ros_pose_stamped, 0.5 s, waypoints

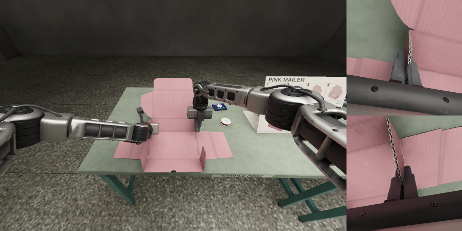R 519 -122 63, -23 0 -97, 0 -100 0, 2. L 552 123 48, 75 0 -67, 1 -100 0, 2. Base. Head 0 43. Camera 121 0 528, 73 0 -68, 0 -100 0
right_pose: {position: {x: 0.5195, y: -0.1220, z: 0.0633}, orientation: {x: 0.993, y: 0.002, z: -0.117, w: 0.000}}
right_gripper: {position: 0.0023}
left_pose: {position: {x: 0.5518, y: 0.1225, z: 0.0481}, orientation: {x: -0.913, y: -0.003, z: -0.409, w: 0.002}}
left_gripper: {position: 0.0024}
base: {forward: 0.0000, left: 0.0000, turn_left: 0.000}
head: {pan: 0.000, tilt: 0.751}

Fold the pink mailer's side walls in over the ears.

right_pose: {position: {x: 0.5189, y: -0.1223, z: 0.0577}, orientation: {x: 0.993, y: 0.003, z: -0.120, w: 0.000}}
right_gripper: {position: 0.0004}
left_pose: {position: {x: 0.5513, y: 0.1224, z: 0.0447}, orientation: {x: -0.913, y: -0.003, z: -0.409, w: 0.002}}
left_gripper: {position: 0.0396}
head: {pan: 0.001, tilt: 0.749}
